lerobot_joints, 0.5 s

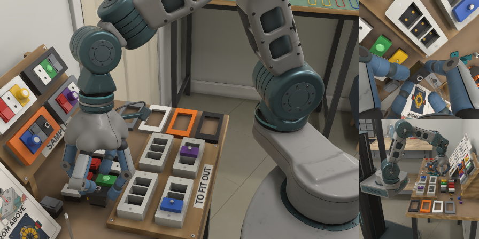R joints 38 -80 16 106 -21 49 -50, 426 224 932, -8 25 -97, -31 91 26, 48, tips 0 -33 129, 28 0 159, 0 34 127, -27 0 159. Torso joints 553. Base. Camera 37 584 1453, 41 -70 -58, -86 -51 0
{"j1.pos": 38.0, "j2.pos": -79.5, "j3.pos": 16.3, "j4.pos": 106.4, "j5.pos": -21.3, "j6.pos": 49.3, "j7.pos": -50.3, "grip.pos": 30, "thumb_x.pos": 0.0, "thumb_y.pos": -32.9, "thumb_z.pos": 128.5, "index_x.pos": 27.8, "index_y.pos": 0.0, "index_z.pos": 159.4, "middle_x.pos": 0.0, "middle_y.pos": 33.7, "middle_z.pos": 127.5, "ring_x.pos": -27.3, "ring_y.pos": 0.0, "ring_z.pos": 159.1, "t1.pos": 553.1, "forward.pos": 0.0, "left.pos": 0.0, "turn_left.pos": 0.0}

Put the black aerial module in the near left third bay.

{"j1.pos": 49.7, "j2.pos": -90.0, "j3.pos": -0.2, "j4.pos": 125.7, "j5.pos": -20.3, "j6.pos": 46.8, "j7.pos": -51.9, "grip.pos": 30, "thumb_x.pos": 0.0, "thumb_y.pos": -33.0, "thumb_z.pos": 128.6, "index_x.pos": 21.2, "index_y.pos": 0.0, "index_z.pos": 157.3, "middle_x.pos": 0.0, "middle_y.pos": 33.1, "middle_z.pos": 127.7, "ring_x.pos": -21.2, "ring_y.pos": 0.0, "ring_z.pos": 157.0, "t1.pos": 553.1, "forward.pos": 0.2, "left.pos": 0.0, "turn_left.pos": 0.0}
